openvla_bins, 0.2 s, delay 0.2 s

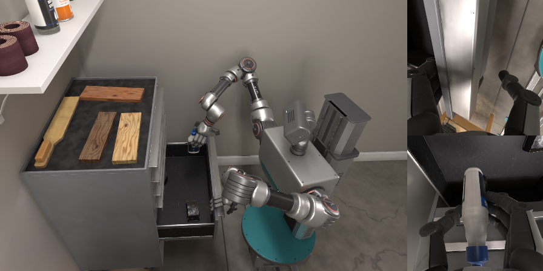R -53 30 1594, -52 66 55, 6 67 -74, 36, tips 0 -27 145, 23 25 146, 0 26 146, -23 24 146. L 87 385 1454, -44 68 58, 90 30 33, 84, tips 0 52 145, 23 -49 147, 0 -49 147, -23 -49 147. Base. Camera 1770, 2 -74 -67

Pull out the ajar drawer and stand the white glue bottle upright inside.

119 128 135 128 128 128 42 128 128 128 128 128 128 128 128 128 128 128 128 128 119 120 128 128 128 167 128 128 128 128 127 128 128 128 128 128 128 128 128 128 128
